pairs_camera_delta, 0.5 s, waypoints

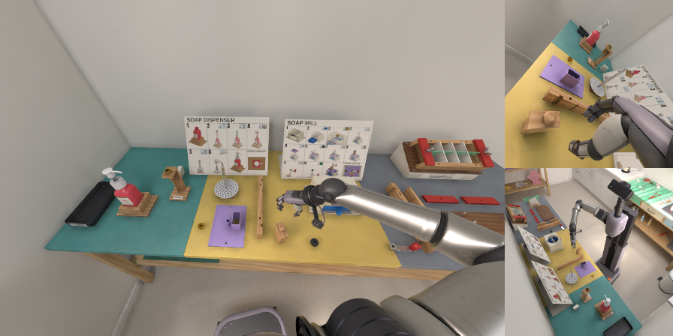R 131 156 610, 1 70 72, -85 -37 37, 42, tips 13 12 105, 20 66 105, 5 67 105, -9 34 56. Base. Head -12 46. Camera 682, 0 -70 -72

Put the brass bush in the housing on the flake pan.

position x=-211 y=+13 z=+11 rotation rx=+0.0 ry=-25.1 rz=-25.1 grip=+1 index index_x=+0 index_y=+0 index_z=+0 middle middle_x=+0 middle_y=+0 middle_z=+0 ring ring_x=+0 ring_y=+0 ring_z=+0 | base forward=+0 left=+0 turn_left=+0.0
